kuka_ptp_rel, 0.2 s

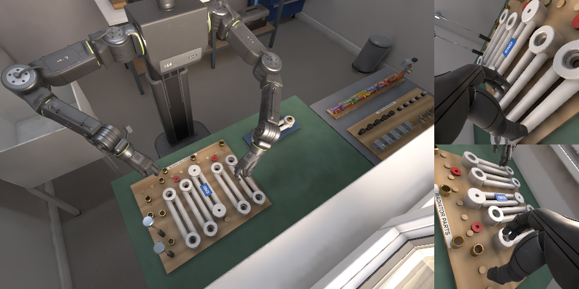R joints 79 88 -101 121 78 -35 0, 422 -320 910, -1 0 -100, 83 56 -1, 54, tips 12 6 104, 20 72 105, 5 72 105, -8 34 56, -17 32 50. L joints 70 17 -84 60 97 -46 -65, 621 3 863, 28 0 -96, 1 100 0, 60, tips 13 -3 105, 20 -76 106, 5 -76 105, -8 -34 55, -18 -33 50. Torso joints 738. Base. Camera 854 -307 1642, -45 31 -84, 54 84 2

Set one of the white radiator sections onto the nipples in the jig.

R: GRIP(53.9)
L: PTP_REL {A1 -1.49, A2 -0.99, A3 0.34, A4 -2.20, A5 0.18, A6 0.69, A7 -2.05}
L: GRIP(60.7)
